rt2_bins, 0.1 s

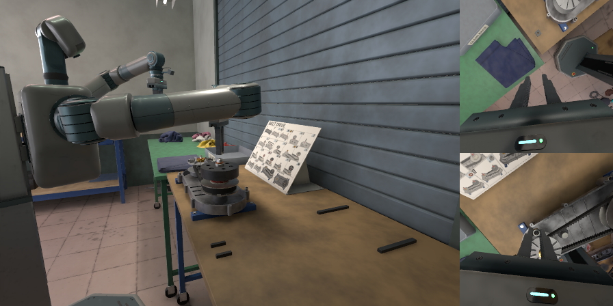R 615 -141 967, 1 0 -100, -88 -48 -1, 18. L 519 229 1142, 0 0 -100, -80 -60 0, 31. Base. Camera -72 -932 1188, 67 71 -21, 72 -69 -1

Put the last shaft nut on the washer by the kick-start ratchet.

0 123 132 134 128 128 151 255 128 128 128 128 128 128 192 128 128 128
